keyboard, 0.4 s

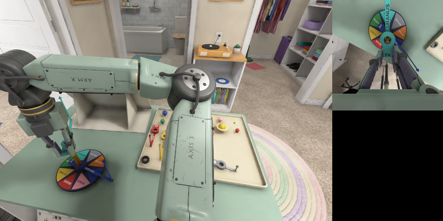R -303 369 293, 0 100 0, 93 0 37, 23. Base. Camera 532, 0 61 79, 100 0 0

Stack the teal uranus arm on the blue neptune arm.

> f28 x6
